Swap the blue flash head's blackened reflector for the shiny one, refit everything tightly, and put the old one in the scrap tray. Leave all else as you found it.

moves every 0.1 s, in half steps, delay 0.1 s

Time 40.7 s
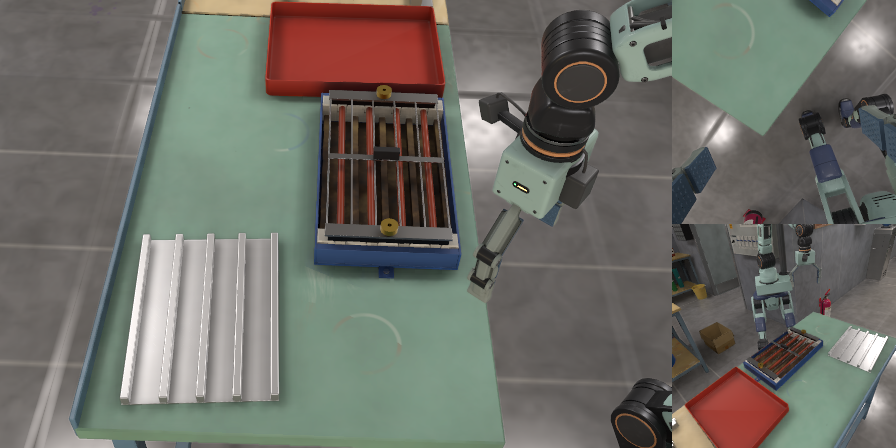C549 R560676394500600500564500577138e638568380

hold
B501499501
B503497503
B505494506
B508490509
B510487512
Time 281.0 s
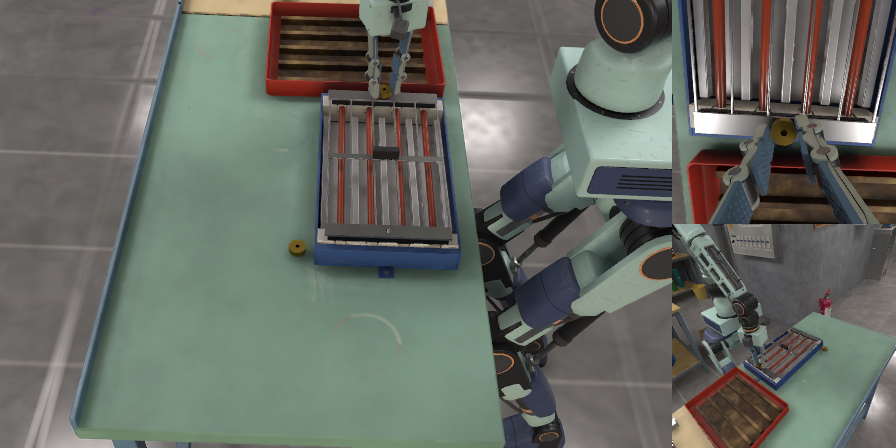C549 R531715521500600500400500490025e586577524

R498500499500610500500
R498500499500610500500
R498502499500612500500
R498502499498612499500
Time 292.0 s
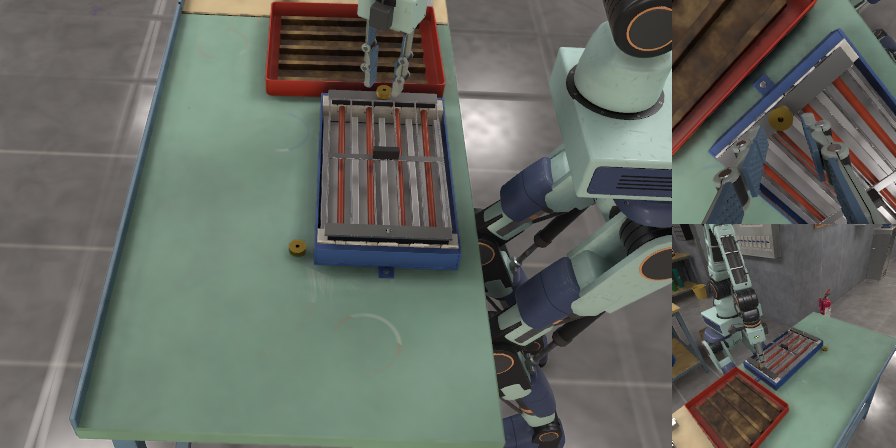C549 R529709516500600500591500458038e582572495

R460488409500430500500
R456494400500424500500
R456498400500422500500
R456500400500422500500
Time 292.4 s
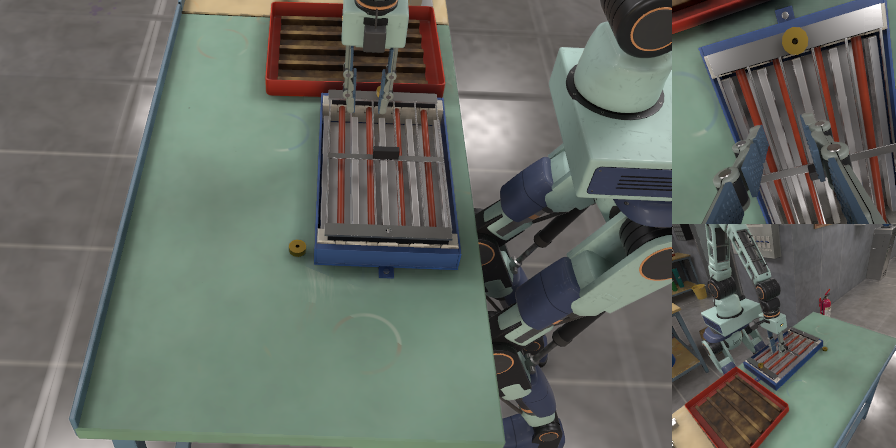C549 R520707495500600501599500513038e579573490

R460502402498424499500
R458500401497424501500
R457500403497424501500
R456500400499422502500
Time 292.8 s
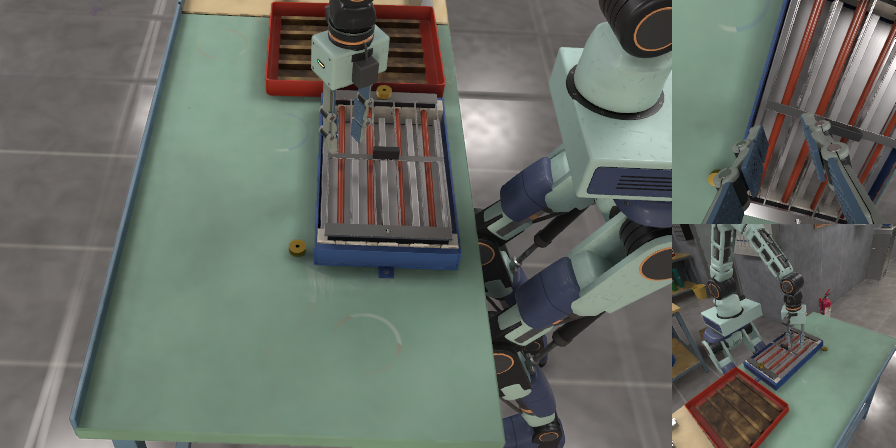C549 R510707474500600500575499566038e572577486

R457502403499424502500
R457506398497424501500
R459514404497426501500e449538483
R462534413499432502500e445546482
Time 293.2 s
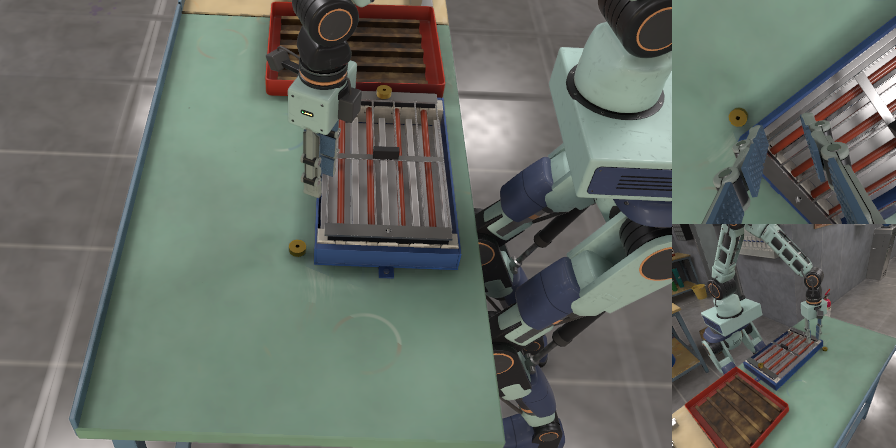C549 R501709453501600500528500596038e563584481

R469552432499446502500
R481556458499468502500
R492546483499486502500
R498524496
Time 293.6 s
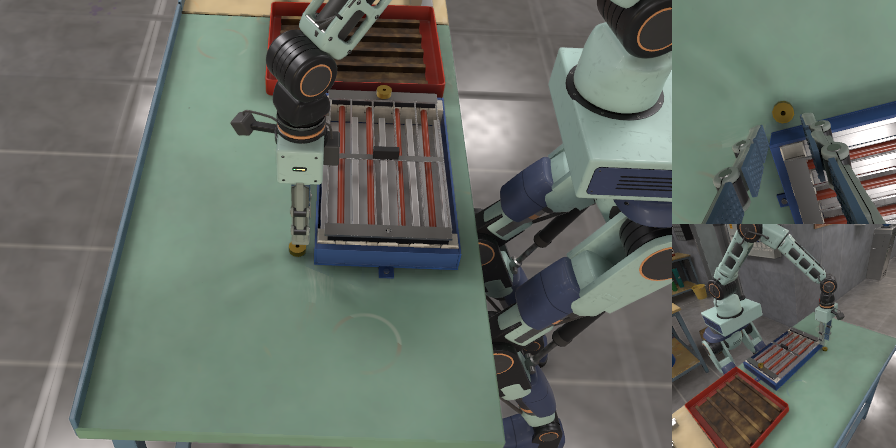C549 R496719443501600501501499600038e555592477

hold
hold
hold
R497520505
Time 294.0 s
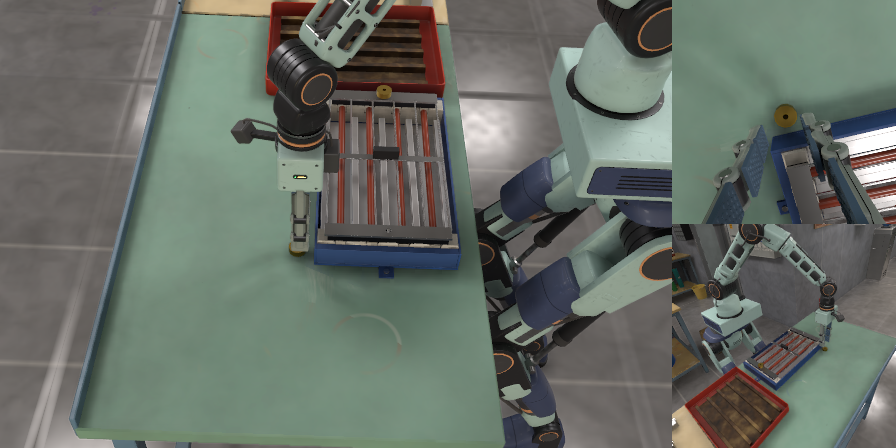C549 R496721443500600500501500600038e553594477

R493540507
R494544506
R497534501
R500518500
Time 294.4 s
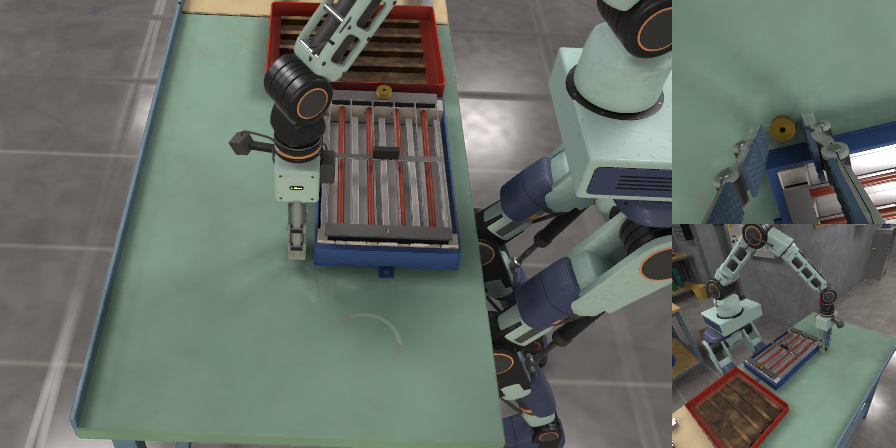C549 R495729444500600500501500600038e549598476

R500506500
hold
R500500500500500500476
R500500500
hold
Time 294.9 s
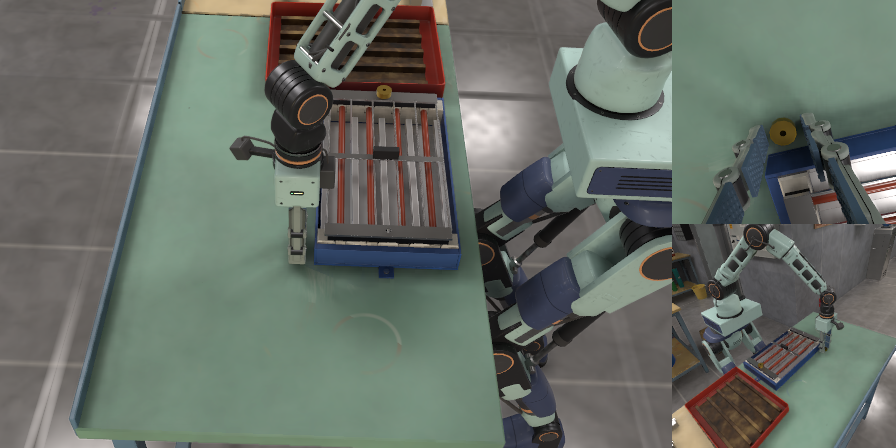C549 R495729444500600500501500600033e549598476

hold
hold
hold
hold
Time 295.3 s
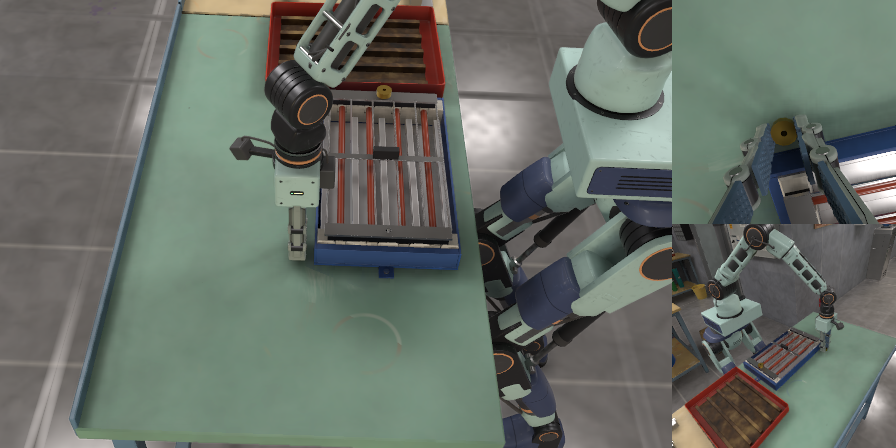C549 R495729444500600500501500600024e549598476

hold
R500478500
R502452501500496500500
R509426501500468500500
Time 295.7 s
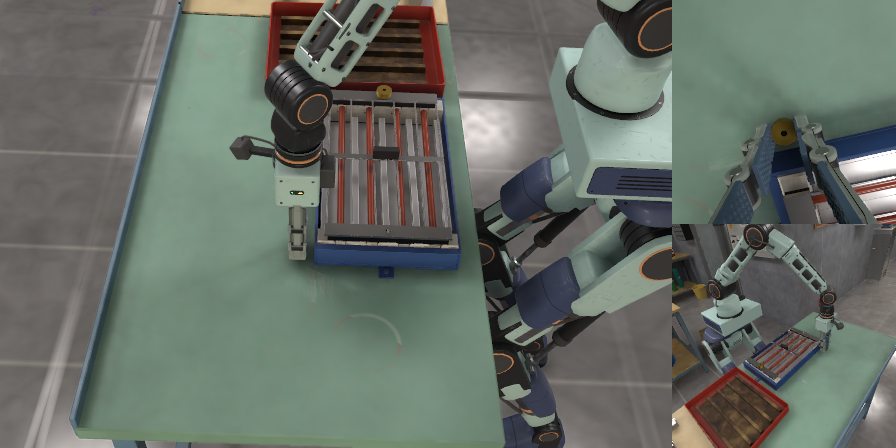C549 R495726444500600500501500600024e551596477

R517418499500436500500
R523430500500410500500
R531452500500392500500
R532470501500384500500
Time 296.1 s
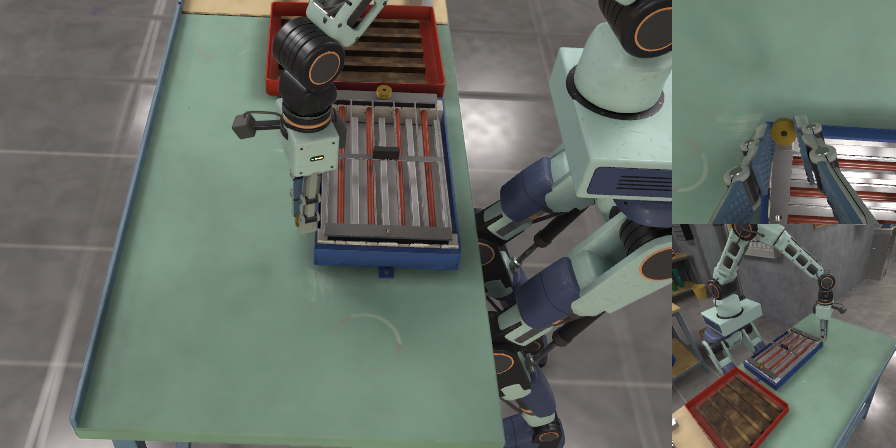C549 R499711444499600500451500587024e558588484

R533478499501384498500
R532486498501386498500
R529490499500384500500
R531494500500382500500e498500541
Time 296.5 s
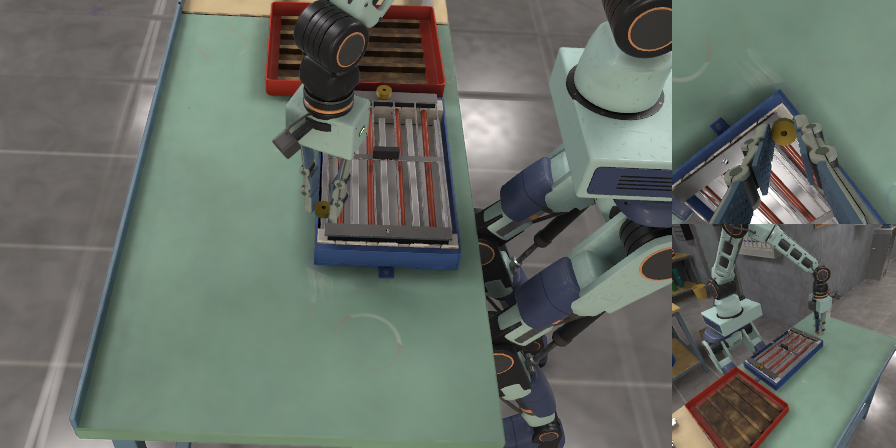C549 R506707443500600500402500518024e560586491

R531496500500386500500
R531498500500386500500
R532498498498386499500
R533500499498384499500
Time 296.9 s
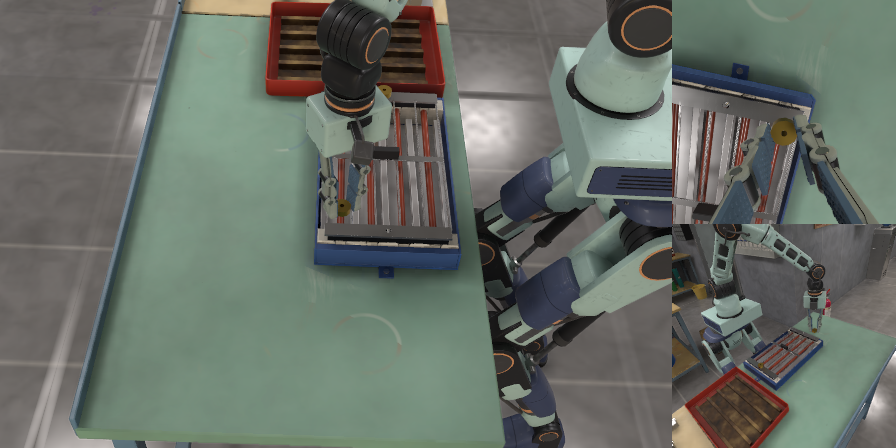C549 R512706443500600500416500446024e559586498

R531502500500384500500
R531504500499386502500
R533504499500384500500
R533504499500382500500e484526542
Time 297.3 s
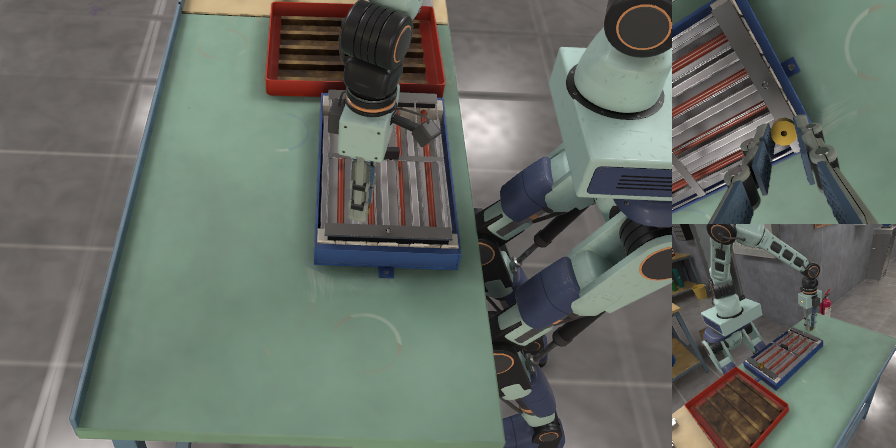C549 R520707443500600500498500400024e558589507

R529506499500386500500
R531512500500386500500
R529516499498396499500
R522520499498418499500
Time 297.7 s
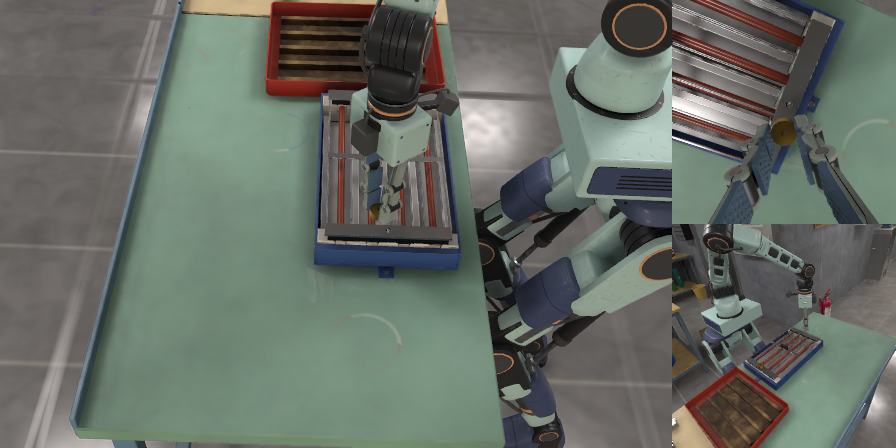C549 R527709443500600500574500433024e553596514

R513520501500450500500
R507514500500476500500
hold
hold
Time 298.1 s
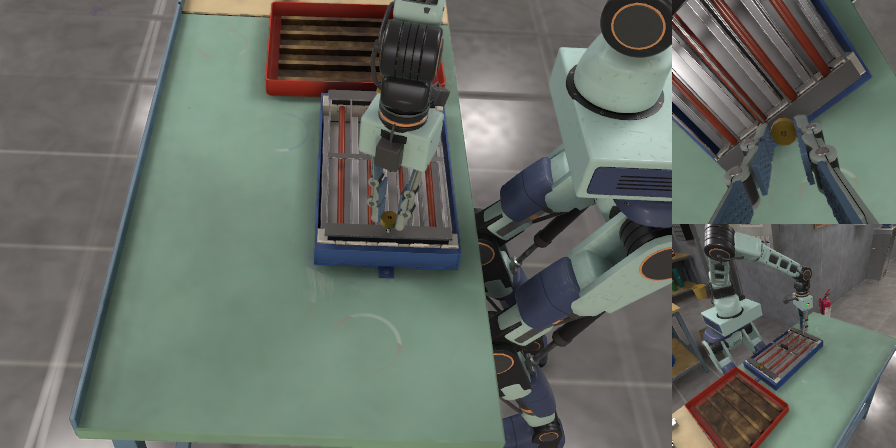C549 R529712443500600500592500460024e551599516

R500500500500500500500
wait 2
R501504498
R501506498
R501508498
R500510500
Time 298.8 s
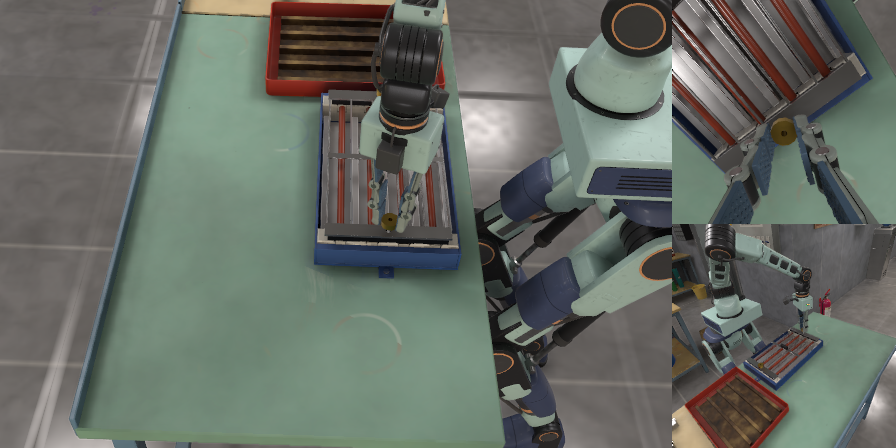C549 R529713443501600500592500460024e551599515

R500510500
hold
R499500497499500502500
hold
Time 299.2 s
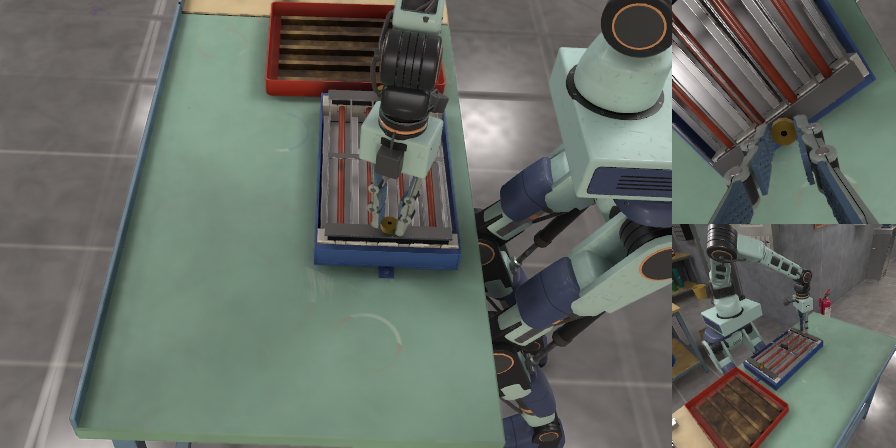C549 R529715443500600500592500460024e550600515

R498498499
R498498499499508502500
R498498499498550499500
R498498499498594499500
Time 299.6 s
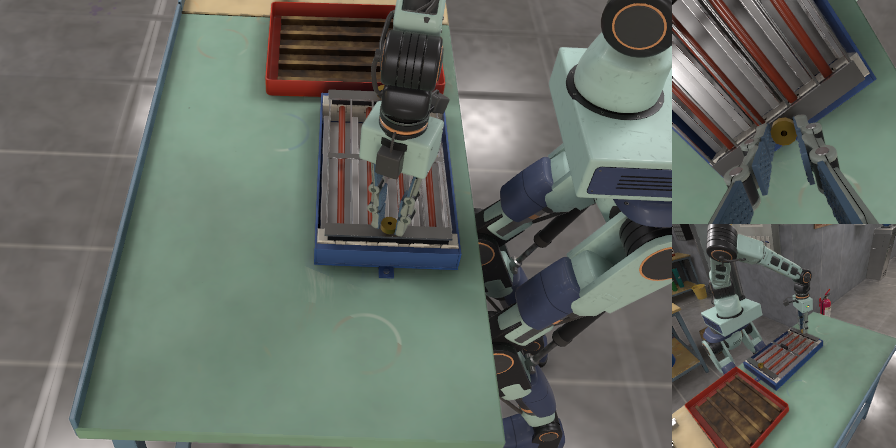C549 R529715443500600500591500458024e550599515

R498498499500614500500e524464468
R499498497500620500500
R499498497500622500500
R498498499500622500500
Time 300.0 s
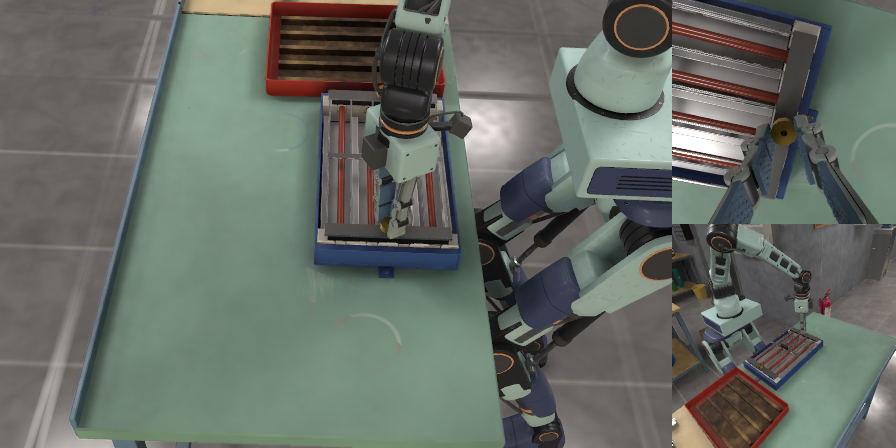C549 R529715443500600500524500403024e556590506

R498498499498620499500
R498498499499620497500
R499498497501620498500
R499498497500622500500
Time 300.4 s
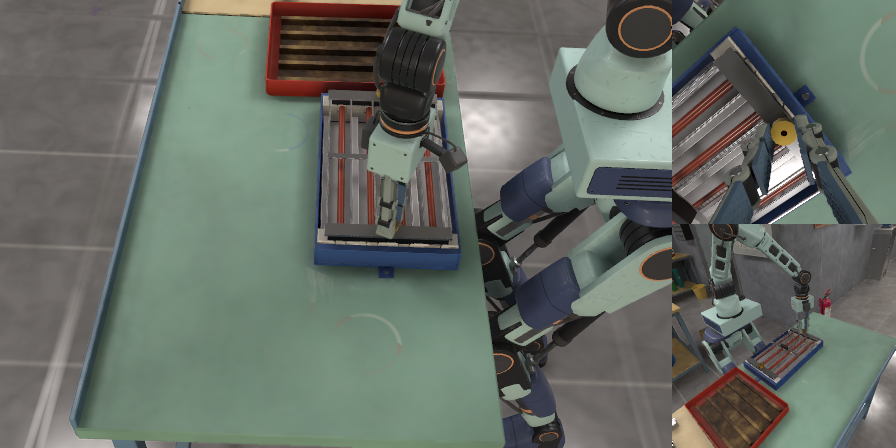C549 R529715443500600500439500420024e562584497

R498498499500620500500e521482466
R498498499501620498500
R498498499499618497500
R498498499499620497500
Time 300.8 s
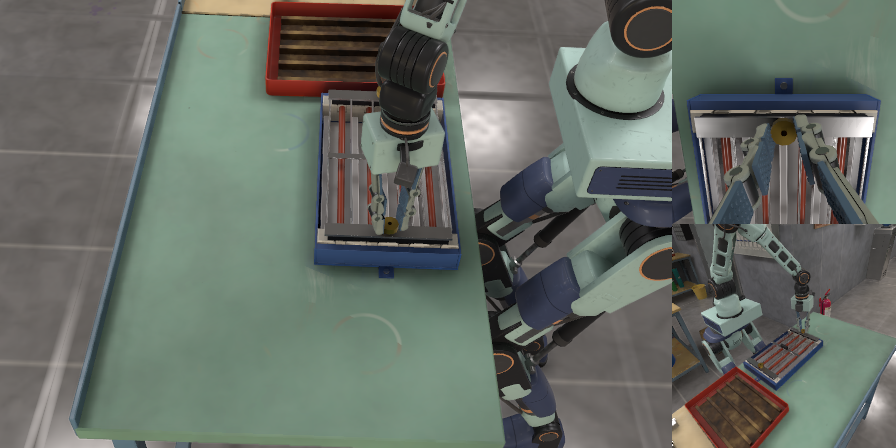C549 R529715443500600500400500497024e567580489

R498498499499622497500
R499498497499622497500
R498498499499620497500
R498498499499620497500
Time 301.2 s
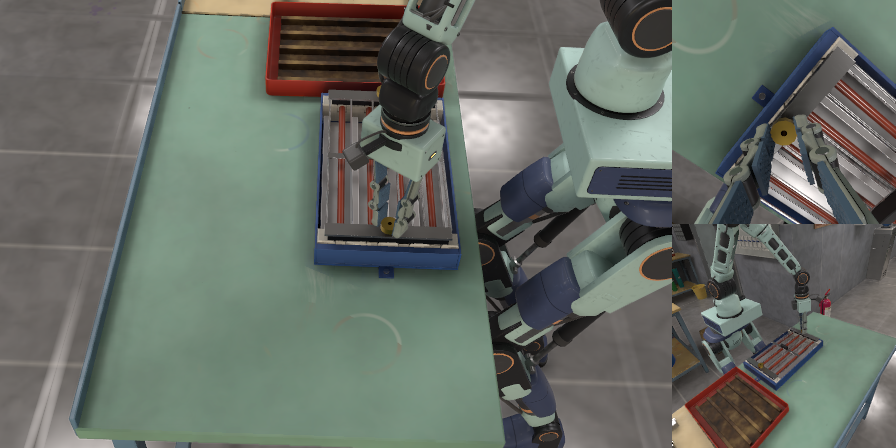C549 R529715443499600500436500577024e571578482

R498498499499622497500
R500498500498620499500
R500498500500618500500
R500498500500620500500
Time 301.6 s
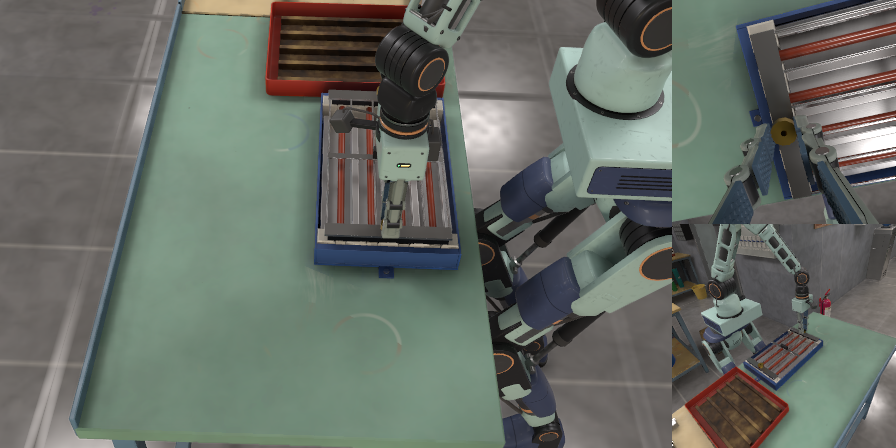C549 R529715443500600500520500598024e575577475

R500498500500620500500e514498481
R498496499498620499500
R500496500498620499500
R498496499500612500500
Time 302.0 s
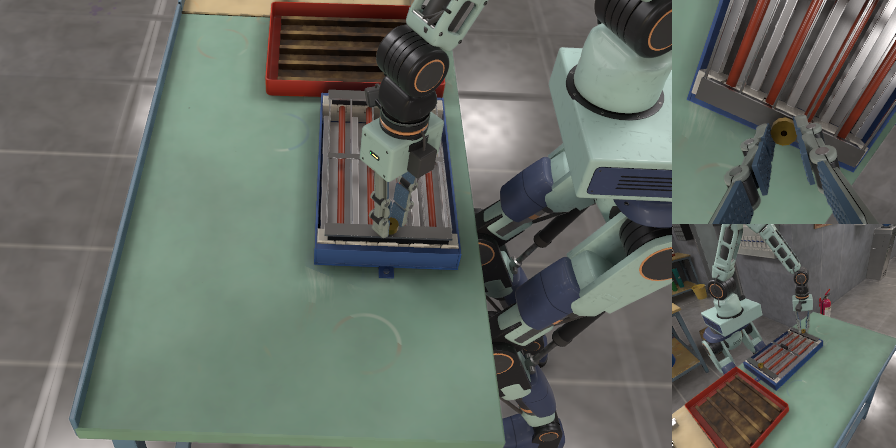C549 R529715443500600500589500545024e578577471

R498496499500568500500
R498496499500524500514
hold
hold
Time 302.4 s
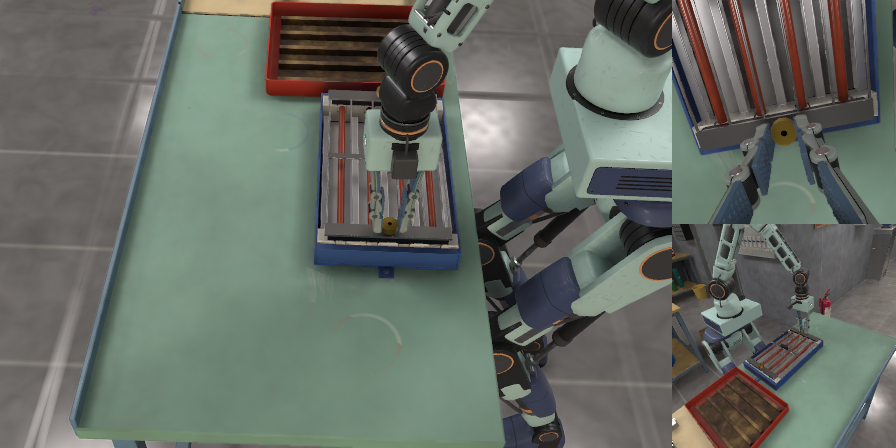C549 R529714443499600500600501504031e579577468

R502502501
hold
hold
hold
R502500501500452500500
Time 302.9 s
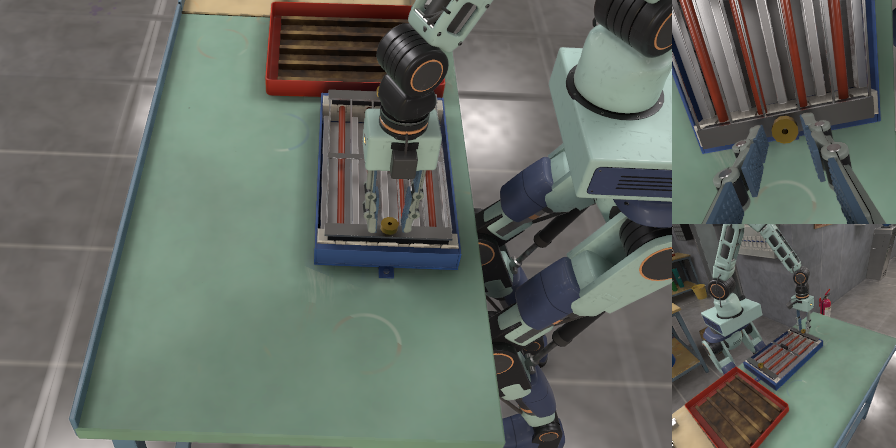C549 R529714443500600500600500504038e579577468

R502500501500406500500
R500500500500388500500
R500500500500388500500
R500500500500386500500
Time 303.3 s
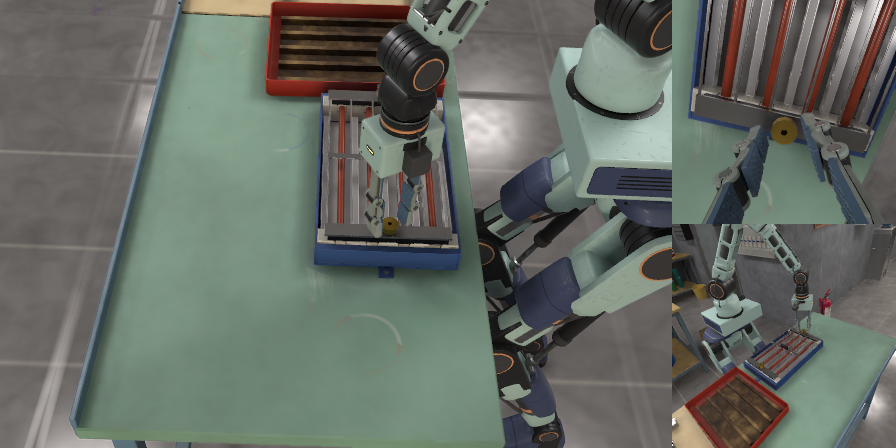C549 R529714443500600500577500564038e577577473

R500500500500384500500
R500502500500386500500
R500502500500386500500
R500500500499388502500
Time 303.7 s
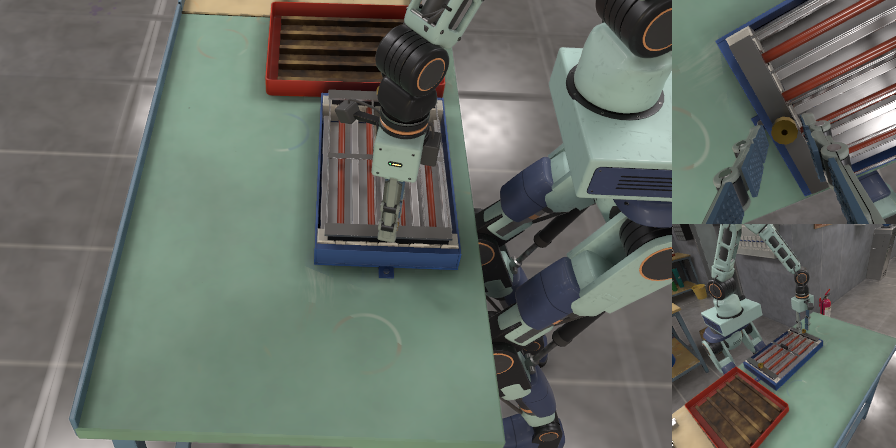C549 R529714443500600500502500600038e573578478

R500498500499388502500e482506533
R500500500500386500500
R498500499500386500500
R500500500500388500500
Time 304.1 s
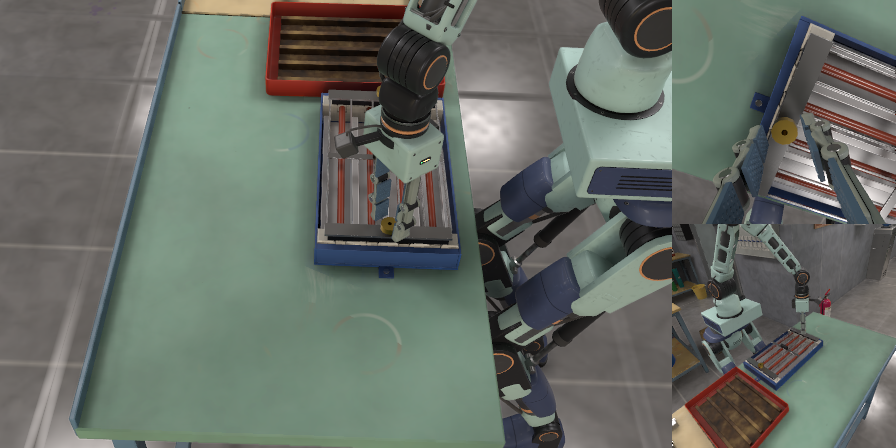C549 R529714443500600500426500567038e569579485

R500500500500388500500
R500502500500386500500
R500500500500386500500
R500500500499388502500
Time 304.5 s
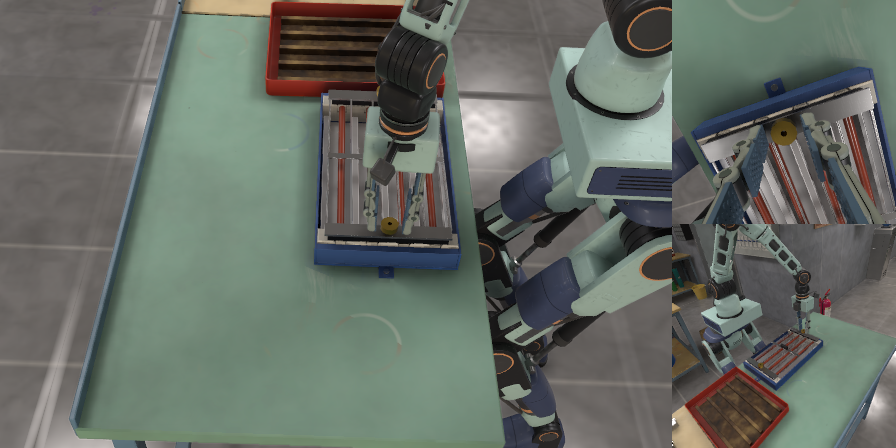C549 R529715443500600500401500489038e565582492

R500500500499388502500
R502500501500388500500
R500500500500388500500
R498500499500386500500e471528543
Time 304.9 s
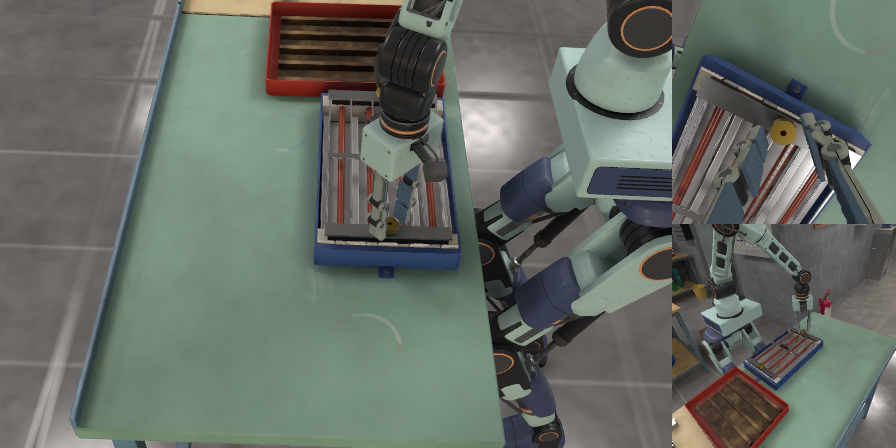C549 R529714443500600500434500425038e562584497

R500502500500388500500
R500502500499388502500
R502500501499394502476
R500500500500434500500
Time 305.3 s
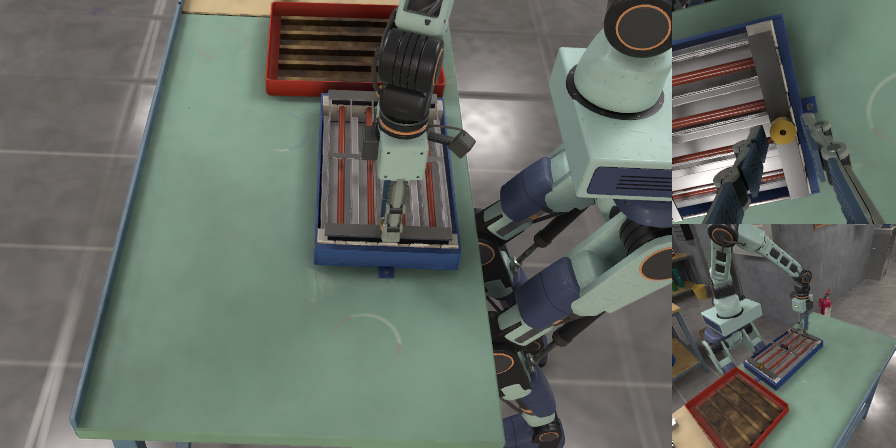C549 R529715443500600500522500402038e555592508

R500500500500474500500
hold
hold
hold
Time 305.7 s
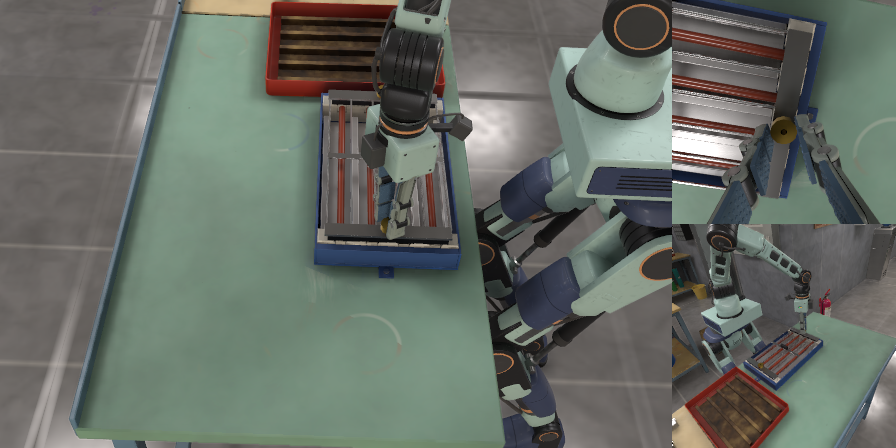C549 R529715443500600500541500409026e554593509

hold
hold
R500500500500550500500
R501500498501600498500
